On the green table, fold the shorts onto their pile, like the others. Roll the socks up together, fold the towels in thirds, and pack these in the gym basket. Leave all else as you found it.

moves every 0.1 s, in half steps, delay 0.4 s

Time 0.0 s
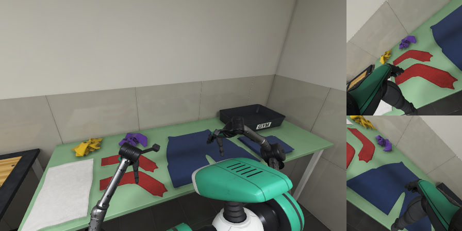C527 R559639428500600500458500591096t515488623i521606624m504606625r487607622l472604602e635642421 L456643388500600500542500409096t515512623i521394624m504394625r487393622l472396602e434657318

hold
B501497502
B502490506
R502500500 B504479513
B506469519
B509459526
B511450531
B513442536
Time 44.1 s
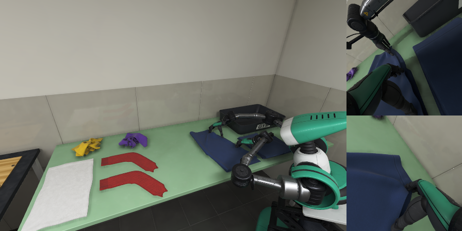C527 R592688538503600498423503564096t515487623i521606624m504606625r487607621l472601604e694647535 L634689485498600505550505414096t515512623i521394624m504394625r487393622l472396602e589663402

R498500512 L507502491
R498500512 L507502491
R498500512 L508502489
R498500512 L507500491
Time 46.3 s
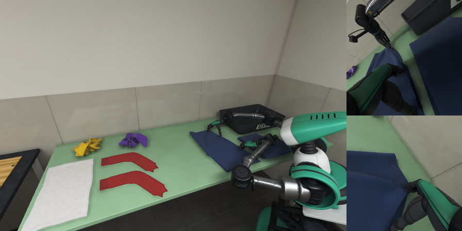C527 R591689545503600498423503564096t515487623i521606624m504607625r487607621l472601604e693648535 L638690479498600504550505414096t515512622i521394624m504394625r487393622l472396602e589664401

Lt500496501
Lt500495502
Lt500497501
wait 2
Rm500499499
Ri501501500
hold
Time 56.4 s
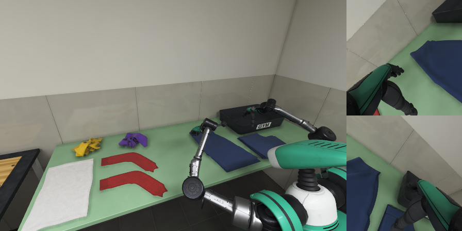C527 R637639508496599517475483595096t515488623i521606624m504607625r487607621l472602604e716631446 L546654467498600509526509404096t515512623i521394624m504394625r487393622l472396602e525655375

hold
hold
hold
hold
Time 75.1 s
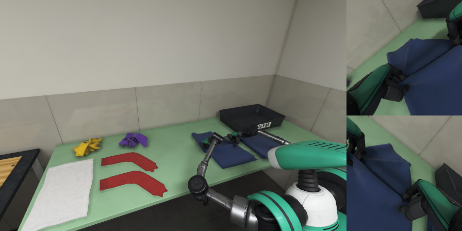C527 R617689504490600499456496590003t516530624i522549625m507549625r487547622l472549609e708666451 L570690486507600506525504403002t519455621i523438626m504439626r487445622l473446610e533669388

R502444500504500503500i496479489 L500442500r500502499
R502446500504500503500 L498444500504498503500t501474486i497524490r500502500l500501500
R502448502504500503500 L498446502504498501500
R500448502504500501500 L500448502504500501500
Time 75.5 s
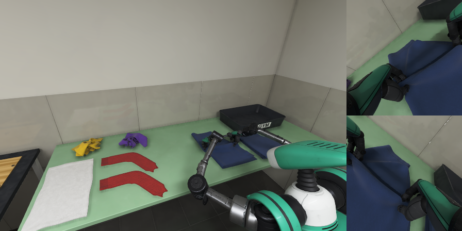C527 R617686504490600500456496590003t516531624i522549625m507549625r487547622l472549609e708665451 L570686487508600507525504403002t519456621i523438626m503440626r487446622l473446610e534668388

R500460502504500501500 L500460500
R500476500e498484500 L500474498502500500500e500482500
R500490500 L498490500
L498496500
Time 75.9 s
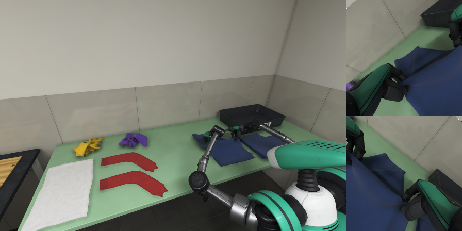C527 R617675505489599503456493590003t516531624i522549625m507549625r487547622l472549609e707661452 L569675487507599509526507404002t519456621i523438626m503440627r487446623l473446610e534664390

Lr501502499
hold
hold
Lr500502499
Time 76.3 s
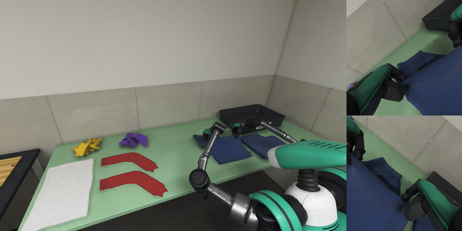C527 R617670505488599504456491589003t516531624i522549625m507549626r487547622l472549609e706658452 L569670487506599511525509404002t519456621i523438626m503440627r487447623l473447610e535660390

R500496500 L500496498
R500484502502502500500 L500484500502500502500
R500468502504502503500 L499468504504500503500
R499446504506500503500 L499446506508500501500
R499430506508500503500 L497430506508498501500
R497422508508502503500 L497420506510498504500
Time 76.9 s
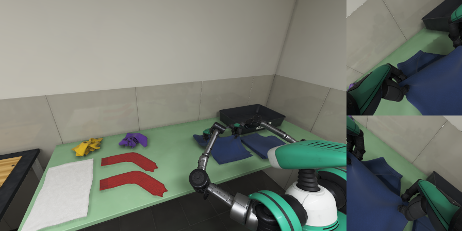C527 R617670505488599504456491590003t516531624i522549625m507549626r487547622l472549609e706658452 L569670487506599510525508404002t519456621i523438626m503440627r487447622l473447610e535660390

R497422508509502505500 L497422508510500504500
R497422508509500505500e486462498 L497424508510500504500
R497422508510500504500 L498422510510500502500
R496422510510502504500 L496422510510498502500
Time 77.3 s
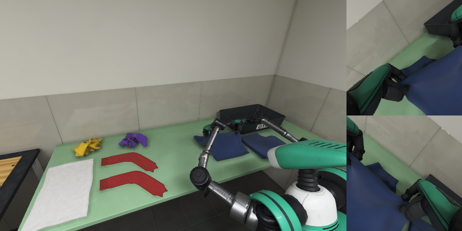C527 R616661506487599508457487589003t516531624i522549625m507549626r487547622l472549609e704654452 L569660488505599514526513404002t519456621i523438626m503440627r487447622l473447610e536657392

R496424512509502505500 L496422512510498504500
R495424517509502505500 L494424515512498504500
R493424519509500505500 L495424517512500504500e523456510
R491424519510500504500 L493424519512500502500e523456506
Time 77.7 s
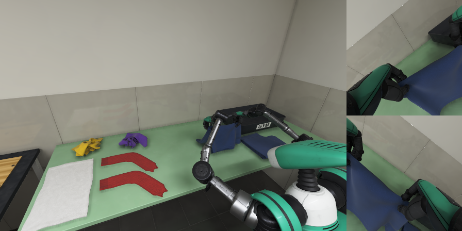C527 R616645508484598514458481589003t516531624i522550625m507549626r487547622l472549609e701647452 L568645491503598521526519405002t519456621i523438626m503440627r487447622l473447610e539650394

R493424517510502504500 L491424519512498502500
R493422517511502506500 L493422517512498504500
R493428517509502505500 L493428517510498504500
R496446516508500503500 L496446514508500503500
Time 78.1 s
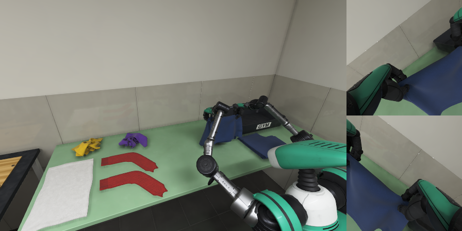C527 R614630512481596520460474588003t516531624i522550625m507549626r487547622l472549609e695640451 L567630494501596527526526407001t519455621i523438626m503440627r487447622l473447610e544642397

R496466510506500503500 L497466508506500501500
R497484504 L497484504
hold
hold
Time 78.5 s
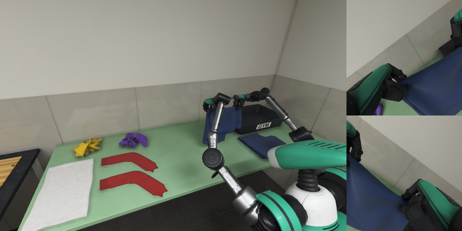C527 R613615516478594526461468586003t516531624i522550625m507549626r487547622l472549609e688631448 L565614498499594534526533409001t519455621i523438626m503440627r487447622l473447610e551632399

hold
hold
hold
hold
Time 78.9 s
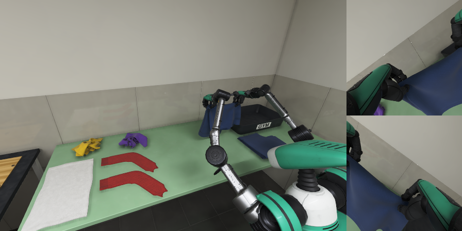C527 R612610517477593528462465586003t516531624i522550625m507549626r487547622l472549609e685629446 L565610500499593536526535410001t519455621i523438626m503440627r487447622l473447610e553630399

hold
hold
hold
hold
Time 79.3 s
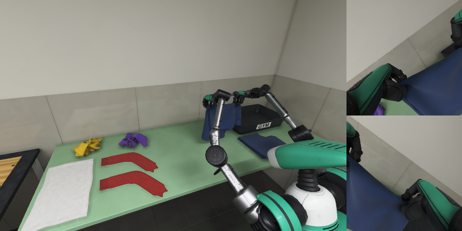C527 R612610517477593528462465586003t516531624i522550625m507549626r487547622l472549609e686629446 L565610500499593536526535410001t519455621i523438626m503440627r487447622l473447610e553630399

hold
hold
hold
hold
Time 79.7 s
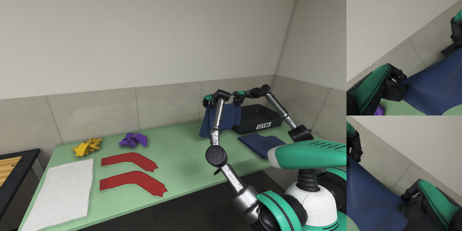C527 R612610517477593528462465586003t516531624i522550625m507549626r487547622l472549609e686629446 L565610500499593536526535410001t519455621i523438626m503440627r487447622l473447610e553630399

hold
hold
hold
hold
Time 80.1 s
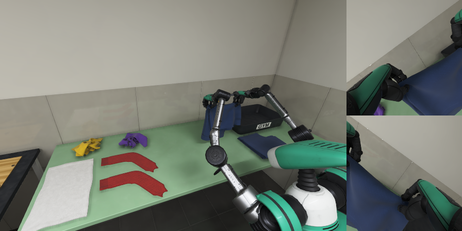C527 R612610517477593528462465586003t516531624i522550625m507549626r487547622l472549609e686629446 L565610500499593536526535410001t519455621i523438626m503440627r487447622l473447610e553630399

hold
hold
hold
hold
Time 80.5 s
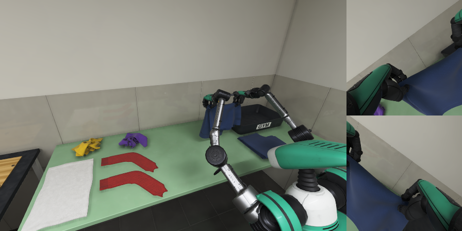C527 R612610517477593528462465586003t516531624i522550625m507549626r487547622l472549609e686629446 L565610500499593536526535410001t519455621i523438626m503440627r487447622l473447610e553630399

hold
hold
hold
hold
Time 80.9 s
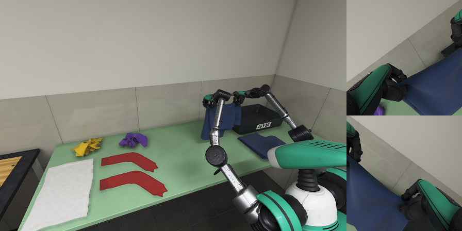C527 R612610517477593528462465586003t516531624i522550625m507549626r487547622l472549609e686629446 L565610500499593536526535410001t519455621i523438626m503440627r487447622l473447610e553630399

hold
hold
hold
hold
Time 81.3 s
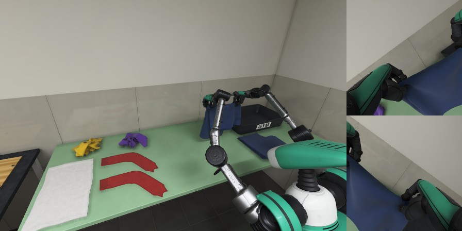C527 R612610517477593528462465586003t516531624i522550625m507549626r487547622l472549609e686629446 L565610500499593536526535410001t519455621i523438626m503440627r487447622l473447610e553630399

hold
hold
hold
hold
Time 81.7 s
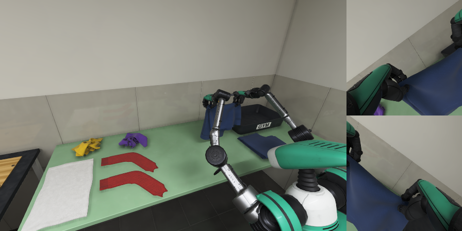C527 R612610517477593528462465586003t516531624i522550625m507549626r487547622l472549609e686629446 L565610500499593536526535410001t519455621i523438626m503440627r487447622l473447610e553630399

hold
hold
hold
hold
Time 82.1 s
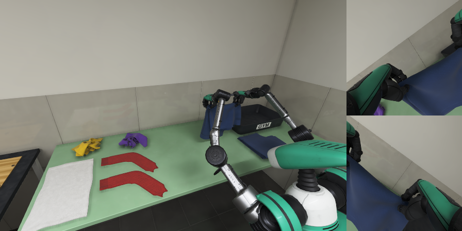C527 R612610517477593528462465586003t516531624i522550625m507549626r487547622l472549609e686629446 L565610500499593536526535410001t519455621i523438626m503440627r487447622l473447610e553630399

hold
hold
hold
hold
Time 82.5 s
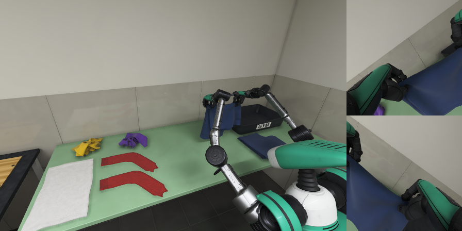C527 R612610517477593528462465586003t516531624i522550625m507549626r487547622l472549609e686629446 L565610500499593536526535410001t519455621i523438626m503440627r487447622l473447610e553630399

B500499500
B498493500
R502498498 B496484500
B494473500
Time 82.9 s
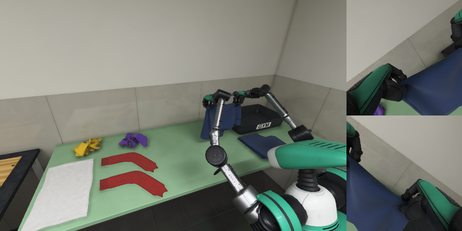C527 R612610517477593528462465586003t516531624i522550625m507549626r487547622l472549609e686629446 L565610500499593536526535410001t519455621i523438626m503440627r487447622l473447610e553630399

B492464500
B489456501
B488450501
B487444501
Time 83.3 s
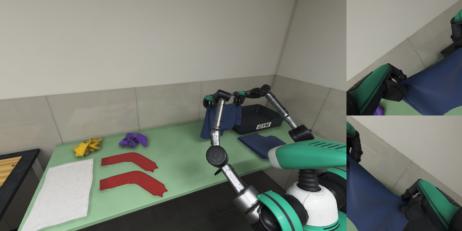C527 R614610518477593528461465586003t516531624i522550625m507549626r487547622l472549609e688629447 L566611500499593536526535410001t519455621i523438626m503440627r487447622l473447610e556630399

B486439500
B485436500
B485435500
B484435501
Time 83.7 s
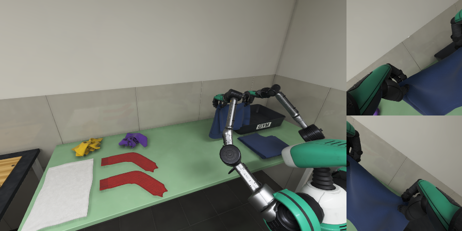C527 R632610520477593528462465586003t516531624i522550625m507549626r487547622l472549609e706629449 L584610502499593536526535410001t519455621i523438626m503440627r487447622l473447610e573630401

B485436501
B486439501
B487444500
B488450500
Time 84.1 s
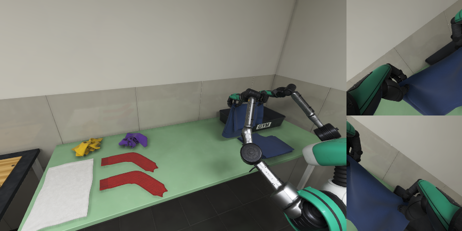C527 R658610523477593528462465586003t516531624i522550625m507549626r487547622l472549609e731629452 L610610505499593536526535410001t519455621i523438626m503440627r487447622l473447610e599630404

B490457500
B492465500
B494474500
B496483500
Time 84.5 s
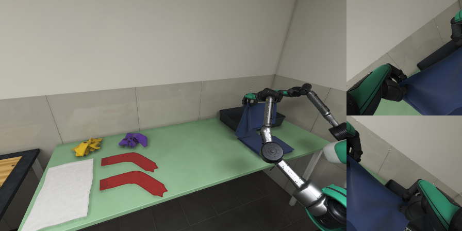C527 R683610526477593528461465585003t516531624i522550625m507549626r487547622l472549609e756629455 L636610508499593536526535410001t519455621i523438626m503440627r487447622l473447610e624630407

hold
hold
hold
hold
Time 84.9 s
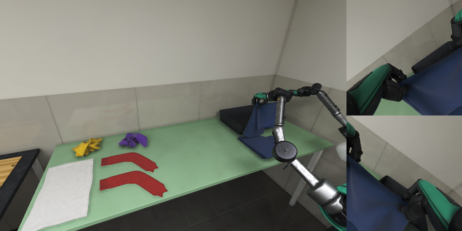C527 R698610527477593528461465585003t516531624i522550625m507549626r487547622l472549609e771629457 L651610510499593536526535410001t519455621i523438626m503440627r487447622l473447610e639630409

hold
hold
hold
hold
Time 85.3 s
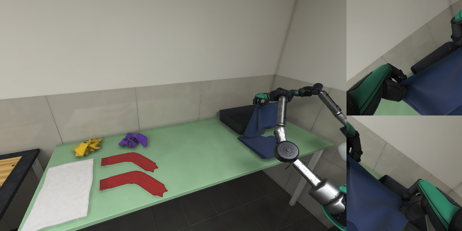C527 R699610527477593528461465585003t516531624i522550625m507549626r487547622l472549609e773629457 L652610510499593536526535410001t519455621i523438626m503440627r487447622l473447610e641630409

hold
hold
hold
hold
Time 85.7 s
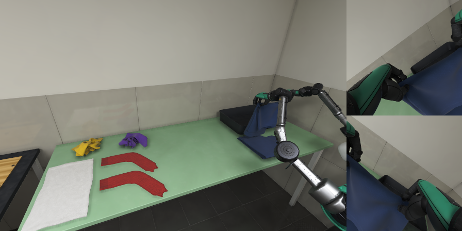C527 R700610528477593528461465585003t516531624i522550625m507549626r487547622l472549609e773629457 L652610510499593536526535410001t519455621i523438626m503440627r487447622l473447610e641630409

L500498498
hold
hold
hold
